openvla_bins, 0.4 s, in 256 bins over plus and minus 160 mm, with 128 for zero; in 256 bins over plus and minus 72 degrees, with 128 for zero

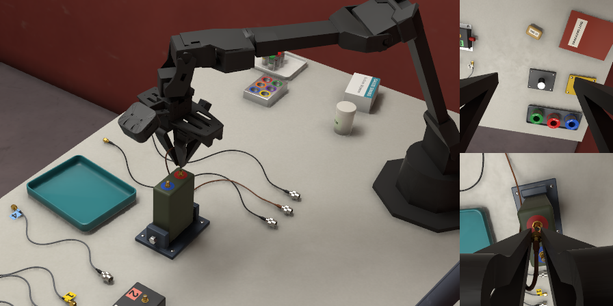R -83 13 1248, -6 79 61, 75 44 -49, 7. L -337 211 708, 0 77 64, -48 56 -68, 66. Camera 1734, 6 -80 -60

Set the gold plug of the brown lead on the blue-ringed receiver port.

118 136 116 128 127 128 0 128 128 128 128 128 128 255
